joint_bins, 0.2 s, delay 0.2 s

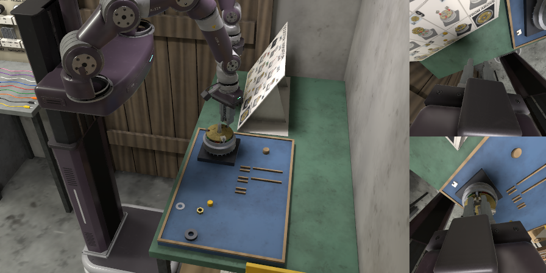R joints -32 48 20 88 -1 23 -26, 418 33 995, 0 -1 -100, 86 -51 1, 16. L joints 10 29 23 111 0 16 -45, 388 248 1053, -1 0 -100, -57 -82 1, 22. Torso joints 898. Base. Camera 601 -1057 1849, -18 74 -65, 98 22 -2

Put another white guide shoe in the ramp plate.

129 128 128 128 128 128 127 26 128 128 128 128 128 128 128 59 128 128 128 128
